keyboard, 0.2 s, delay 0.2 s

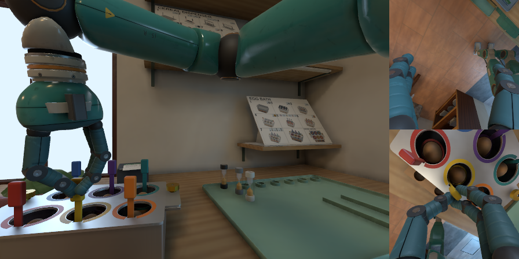R -175 82 242, -1 98 21, 56 -17 81, 0, tips 0 -8 144, 12 10 147, -12 0 143. L -429 -12 -330, 0 100 0, 70 0 72, 126, tips 0 75 145, 12 -74 147, -12 -74 147. Base. Head -46 0. Camera 230, 0 0 100, 100 0 0

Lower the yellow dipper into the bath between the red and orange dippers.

R> r3 q3 index 0 0 -1
